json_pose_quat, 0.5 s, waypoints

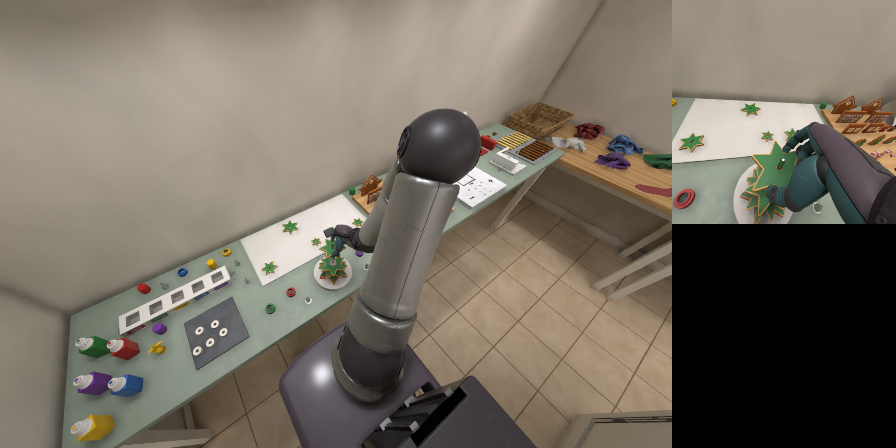R 420 -149 199, 18 33 -93, 87 -49 0, 34, tips 16 14 124, 15 81 126, 7 45 62, -10 43 56, -22 42 51. Base. Camera 6 110 889, 55 -36 -76, -55 -84 0
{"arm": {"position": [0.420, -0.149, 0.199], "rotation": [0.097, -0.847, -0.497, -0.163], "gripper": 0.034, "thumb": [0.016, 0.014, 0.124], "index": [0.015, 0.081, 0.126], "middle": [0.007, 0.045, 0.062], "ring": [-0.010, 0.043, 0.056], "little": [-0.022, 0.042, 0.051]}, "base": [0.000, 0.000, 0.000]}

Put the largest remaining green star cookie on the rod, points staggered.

{"arm": {"position": [0.421, -0.150, 0.116], "rotation": [0.096, -0.847, -0.497, -0.162], "gripper": 0.019, "thumb": [0.016, 0.025, 0.123], "index": [0.016, 0.069, 0.125], "little": [-0.022, 0.042, 0.050]}}
